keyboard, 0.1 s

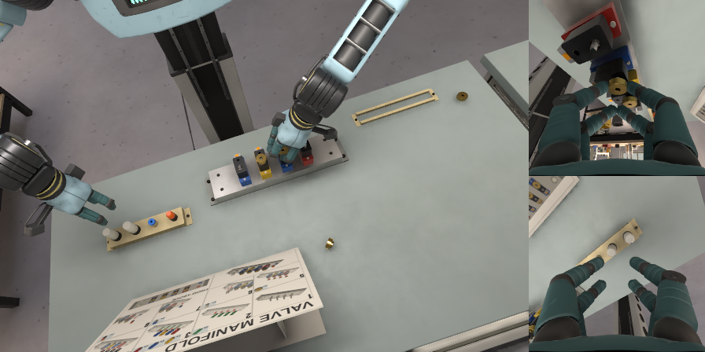R -453 592 228, 0 100 0, -94 0 35, 33, tips 18 -24 131, 19 25 131, -19 25 131, -19 -24 131. L -57 640 384, -45 89 6, -13 0 -99, 20, tips 18 19 131, 19 -17 130, -19 -7 127, -19 7 127. Base. Camera 763, -12 89 43, 99 14 0

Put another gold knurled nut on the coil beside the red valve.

L> d1 w2 e12 x15
